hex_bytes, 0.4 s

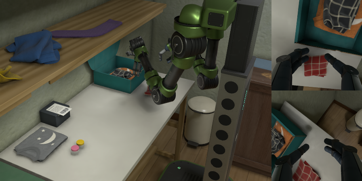R 223 913 2035, -33 91 24, 92 25 30, 40, tips 0 -29 145, 12 28 147, -12 28 147. L 41 912 1839, -5 100 8, 32 -6 94, 41, tips 0 30 145, 12 -28 147, -12 -28 147. Base. Camera 1040, 1 49 87, 100 -3 0

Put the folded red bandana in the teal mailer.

800800800800800800AF28008008008008008008008008004716F797289877E7B3ACB800800800800800800800800800800800800
